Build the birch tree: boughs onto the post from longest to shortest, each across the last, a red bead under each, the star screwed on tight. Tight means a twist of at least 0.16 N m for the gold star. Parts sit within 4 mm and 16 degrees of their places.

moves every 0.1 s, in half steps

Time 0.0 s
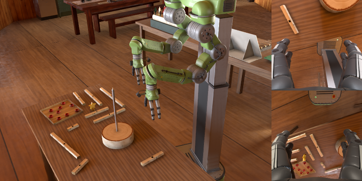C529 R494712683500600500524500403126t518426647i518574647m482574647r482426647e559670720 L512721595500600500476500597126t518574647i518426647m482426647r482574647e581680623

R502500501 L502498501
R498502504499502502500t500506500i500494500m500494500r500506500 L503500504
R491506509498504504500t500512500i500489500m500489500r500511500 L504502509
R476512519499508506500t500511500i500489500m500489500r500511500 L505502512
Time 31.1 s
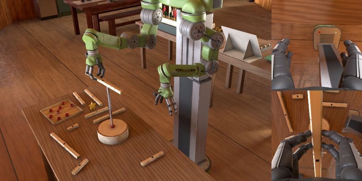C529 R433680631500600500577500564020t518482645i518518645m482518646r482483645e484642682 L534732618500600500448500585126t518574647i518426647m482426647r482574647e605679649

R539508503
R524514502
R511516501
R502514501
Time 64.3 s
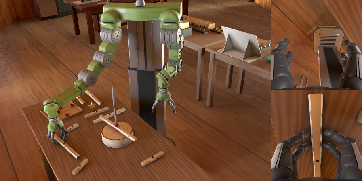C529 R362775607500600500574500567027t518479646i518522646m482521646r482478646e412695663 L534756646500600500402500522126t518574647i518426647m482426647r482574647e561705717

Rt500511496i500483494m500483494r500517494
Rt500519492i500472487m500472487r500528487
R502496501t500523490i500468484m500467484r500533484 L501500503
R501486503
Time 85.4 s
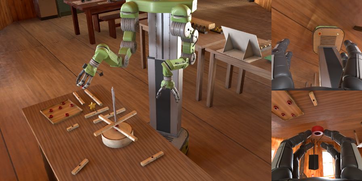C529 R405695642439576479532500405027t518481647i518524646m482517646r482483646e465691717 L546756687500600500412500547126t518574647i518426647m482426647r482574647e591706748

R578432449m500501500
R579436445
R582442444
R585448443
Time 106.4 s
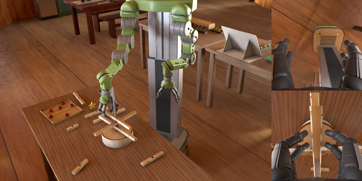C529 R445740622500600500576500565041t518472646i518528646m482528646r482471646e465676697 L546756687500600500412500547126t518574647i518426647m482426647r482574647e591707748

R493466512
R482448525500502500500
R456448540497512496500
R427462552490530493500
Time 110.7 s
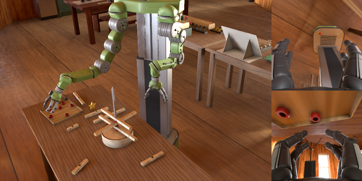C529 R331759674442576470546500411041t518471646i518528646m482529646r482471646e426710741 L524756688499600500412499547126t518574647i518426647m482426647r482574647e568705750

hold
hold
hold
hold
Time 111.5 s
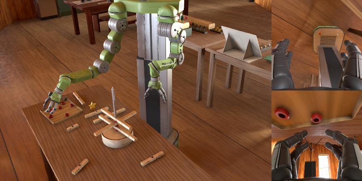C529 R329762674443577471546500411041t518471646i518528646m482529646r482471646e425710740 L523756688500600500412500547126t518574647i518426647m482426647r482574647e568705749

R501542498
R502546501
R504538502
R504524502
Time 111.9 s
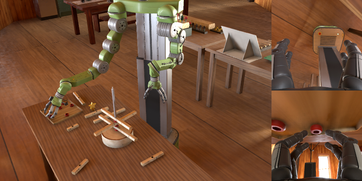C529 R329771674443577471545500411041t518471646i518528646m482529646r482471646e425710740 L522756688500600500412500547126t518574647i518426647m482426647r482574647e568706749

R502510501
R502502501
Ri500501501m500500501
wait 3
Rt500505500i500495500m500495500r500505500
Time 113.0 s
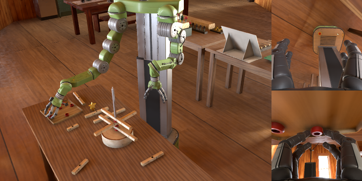C529 R329771674443577470546499411030t518478647i518524647m482522647r482477647e424710740 L523756688500600500412500547126t518574647i518426647m482426647r482574647e568706749

Rt500501500i500499500m500499500r500501500
Rt500508497i500488496m500489496r500512496
Rt500514495i500480493m500481493r500519493
R501494503t500514494i500479492m500481492r500520492
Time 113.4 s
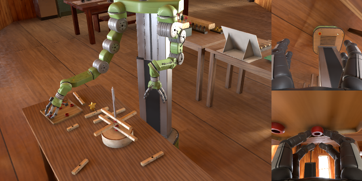C529 R329771674443577470546499411024t518481646i518521646m482509642r482491642e424710740 L523756688500600500412500547126t518574647i518426647m482426647r482574647e568706749

R502482501t500510497i500485496m500492498r500507498
R507462495t500506498i500490497m500504502r500496502
R520440488t500501500i500497500m500511504r500489504
R540430481i500498500
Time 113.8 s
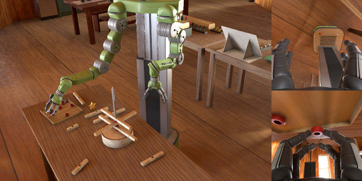C529 R332763673443577470546500411026t518480646i518522646m482513644r482488644e426710740 L522756688500600500412500547126t518574647i518426647m482426647r482574647e568706749

R559424470t500501500m500508503r500492503
R574422460500502500500t500504500i500495499m500501501r500499501
R577422458500504500500t500505499i500493498m500498499r500502499
R580422457i500492498m500496499r500504499
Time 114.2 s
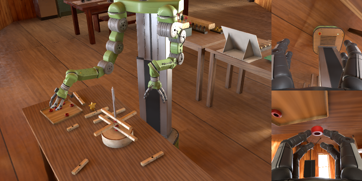C529 R346747665442576471544500410025t518481647i518522647m482516645r482485645e433712739 L523756688500600500412500547126t518574647i518426647m482426647r482574647e568706749

R579422458500502500500i500493498m500498499r500502499
R579422458t500503499i500495499m500501501r500499501
R577422458500502500500t500502499i500497499m500503501r500497501
R579420458m500504501r500496501
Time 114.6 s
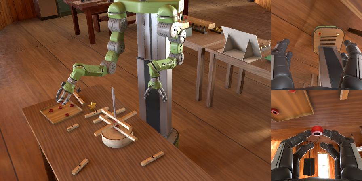C529 R362732656442576472543499410026t518480647i518522647m482516646r482484645e438711735 L523756688500600500412500547126t518574647i518426647m482426647r482574647e568706749

R579422458501504498500t500501499i500498499
R579422458
R578420456t500503499i500496499m500499500r500501500
R579422458500502500500t500507498i500491498m500494498r500506498
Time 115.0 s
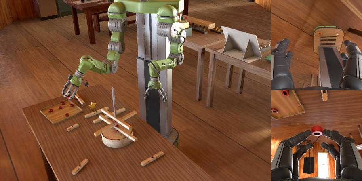C529 R378716648442576473542499409026t518480646i518522646m482517646r482483646e442706728 L523756688500600500412500547126t518574647i518426647m482426647r482574647e568706749

R579422458t500509498i500488497m500491497r500509497
R579422458500502500500t500508498
R579422458t500506498i500490497m500497499r500503499
R579424458501502498500t500505498i500493498m500502501r500498501
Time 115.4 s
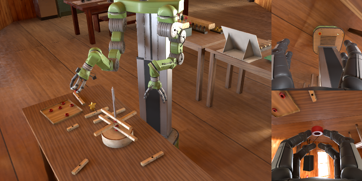C529 R394700639441576473541499409024t518481646i518522647m482510643r482490643e447698718 L523756688500600500412500547126t518574647i518426647m482426647r482574647e568706749

R579426458501504498500t500503499i500495499m500505502r500495502
R582430458i500496499m500506502r500494502
R585434455500502500500t500502500r500495502
R588440454500502500500i500497499m500504501r500496501
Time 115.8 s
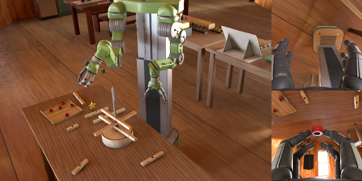C529 R411687630441577475538500408026t518480647i518522647m482516645r482484645e454687707 L523756687500600500412500547126t518574647i518426647m482426647r482574647e568706749

R590444455500502500500
R593450454500502500500i500498500
R596460452t500502499r500499500
R597468450500502500500m500501500
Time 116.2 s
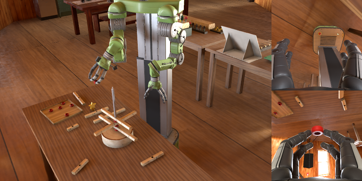C529 R431678619440577477537501407026t518481647i518523647m482517646r482482646e464675699 L523756687500600500412500547126t518574647i518426647m482426647r482574647e568705749

R597476450t500501499r500499500
R594484453498502499500t500501500i500498499m500501501
R584494459t500502499i500496498m500499500r500501500
R564498469t500504499i500494498m500497499r500503499
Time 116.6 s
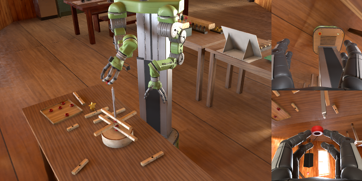C529 R450675609439577478535501406026t518480647i518522647m482518646r482482646e475662692 L523756687500600500412500547126t518574647i518426647m482426647r482574647e568705749

R542502482
R520500493i500494499m500497499
R507500499
Ri500495499m500499500
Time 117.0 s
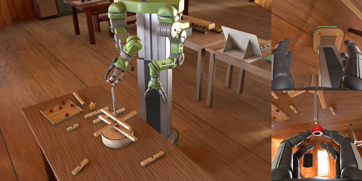C529 R454675607440577477535500406025t518481647i518522647m482515645r482484645e478659691 L523756687500600500412500547126t518574647i518426647m482426647r482574647e568705749

Rt500503499m500501500
Rt500502499i500496499m500502501r500499501
Ri500497499m500503501r500498501
hold
R495498504m500501500
Rt500503500i500495499m500499500r500501500
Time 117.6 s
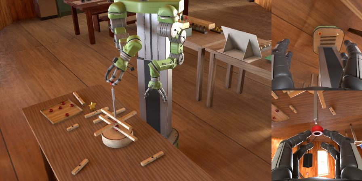C529 R454675607440577477536500407026t518481646i518522647m482517646r482483646e478659691 L523756687500600500412500547126t518574647i518426647m482426647r482574647e568705749

Rt500504499i500494498m500497499r500503499
hold
Ri500495499m500499500r500501500
R500500504t500503499i500497499m500501500r500498500
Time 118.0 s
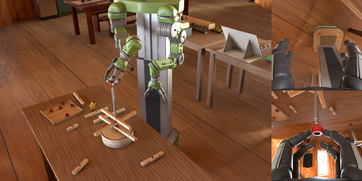C529 R453675607440577477536500407025t518481647i518522646m482515645r482485645e477659691 L523756687500600500412500547126t518574647i518426647m482426647r482574647e568705749

R497508505t500502500i500497500m500502501r500498501
R495518504i500497500m500503501r500498501
R495524504i500498500r500498501
R496528503t500501499
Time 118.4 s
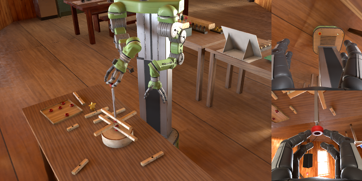C529 R453679608440577477536500407026t518481647i518523647m482517646r482483646e477662691 L523756687500600500412500547126t518574647i518426647m482426647r482574647e568705749

R498528504
R498528504m500501500r500499500
R500538504
R500550504t500502500i500497499
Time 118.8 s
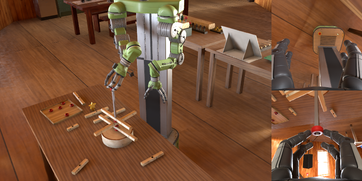C529 R453686607440577477536500407026t518480646i518523647m482518646r482482646e477666692 L523756687500600500412500547126t518574647i518426647m482426647r482574647e568705749

R501572503t500503499i500495498m500498499r500502499
R499590502t500504499i500494498m500497499r500503499
R498606504
R498608504i500495499
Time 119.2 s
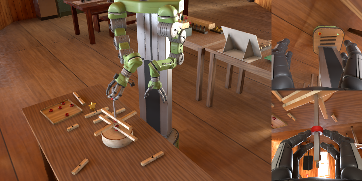C529 R453703607440577477535500406025t518481646i518522647m482516645r482484645e476675695 L523756687500600500412500547126t518574647i518426647m482426647r482574647e568705749

R500610504i500496499
R500606504t500503499r500499500
R500592504i500497499m500501500
R499570502t500502500m500502501r500498501
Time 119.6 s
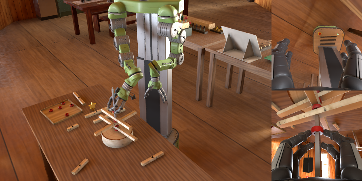C529 R453725608440577478535500406025t518481646i518522647m482516645r482484645e476682697 L523756687500600500412500547126t518574647i518426647m482426647r482574647e568705749

R499546502
R500528504m500501500
R500512504
Ri500497500
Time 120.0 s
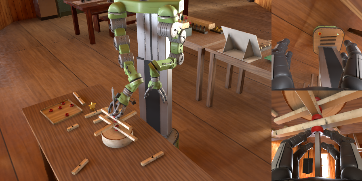C529 R453733608440577477535500406026t518481647i518523647m482517646r482482646e476683698 L523756687500600500412500547126t518574647i518426647m482426647r482574647e568705749

Ri500497500
Ri500498500m500501501r500499500
Rt500501499
R499500502t500501500i500499500m500501500r500499500
Rt500499500i500501500m500500499
Rt500499500m500501499r500499500
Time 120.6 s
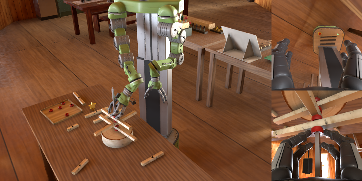C529 R453733608440577477536500407027t518480647i518523647m482518646r482481646e476683698 L523756687500600500412500547126t518574647i518426647m482426647r482574647e568705749

Rt500498500i500502500m500502500r500498500
Rt500497500i500503500m500503500r500497500
Rt500492500i500506499m500506500r500493500
Rt500490500i500504499m500507500r500493500
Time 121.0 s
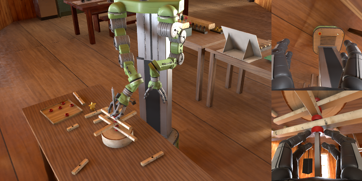C529 R453733607440577477536500407033t518478646i518526647m482521646r482478646e476683698 L523756687500600500412500547126t518574647i518426647m482426647r482574647e568706749

Rt501491500i500501500m500506501
Rt501494500
R501498503i500499500
R508494506t500499500
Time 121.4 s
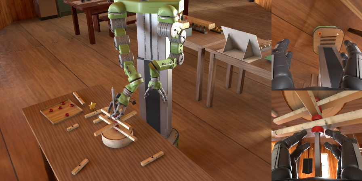C529 R453733607440577477536500407043t519469646i518528647m482527646r482473646e476683698 L523756687500600500412500547126t518574647i518426647m482426647r482574647e568705749

R520490513
R541478520t500502500
R556470530t500503500
R554476552504498493500t500503500
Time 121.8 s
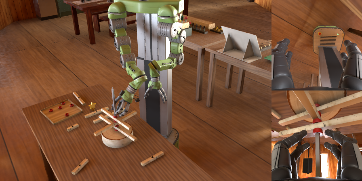C529 R461729611440577477536500407041t519470646i518527647m482527647r482473646e479685700 L523756687500600500412500547126t518574647i518426647m482426647r482574647e568705749

R537496574506496485500t500502500
R511524590509492480500
R486544597511490476500
R474554599514490474500
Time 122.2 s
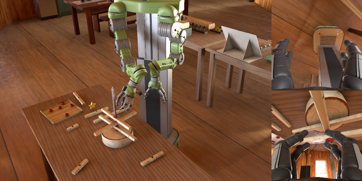C529 R465733628452585477541499409039t519472646i518527647m482527647r482473646e476700714 L523756688500600500412500547126t518574647i518426647m482426647r482574647e568706749

R473556601515492472500
R474558599516492475500
R474558599516490475500
R476556600516490475500
